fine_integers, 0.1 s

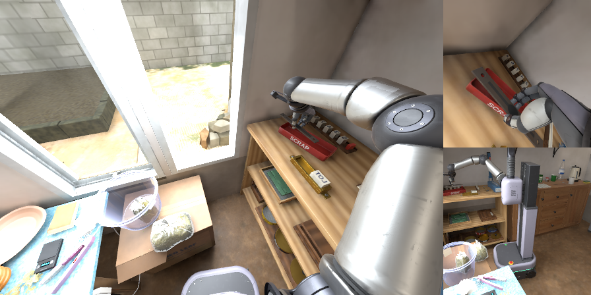R 572 -376 913, 0 -3 -100, 29 -96 2, 18, tips 13 24 104, 20 54 105, 5 54 105, -8 36 47. Base. Head -7 46. Camera 131 -12 1282, 69 -8 -72, -12 -99 0
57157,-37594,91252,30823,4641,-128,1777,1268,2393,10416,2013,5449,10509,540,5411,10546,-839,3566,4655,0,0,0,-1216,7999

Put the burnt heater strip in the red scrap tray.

58499,-42922,89181,30262,7154,-136,277,1340,3425,10146,1962,5058,10400,510,4811,10331,-837,3570,4647,1,-4,3,-1229,7993
